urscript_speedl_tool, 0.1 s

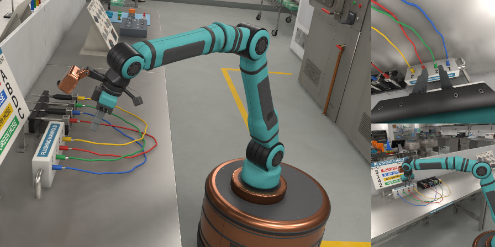R -212 612 1216, -37 93 -3, 8 0 -100, 26. Camera 785, 4 43 90, 99 -10 0

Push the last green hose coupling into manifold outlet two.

halt
